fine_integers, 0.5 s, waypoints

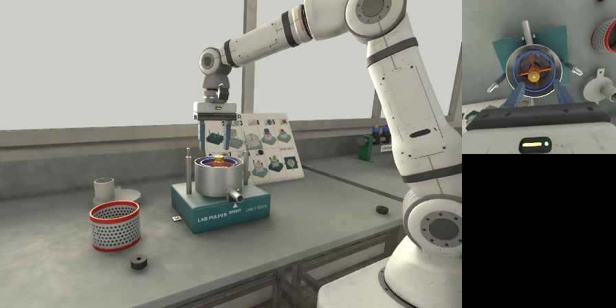R 508 261 196, 1 2 -100, 12 99 2, 60. Camera -162 568 332, 86 -46 -21, -47 -88 2
50826,26126,19562,1816,31312,244,5953

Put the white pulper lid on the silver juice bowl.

61422,37787,19688,-6642,28898,2821,7603
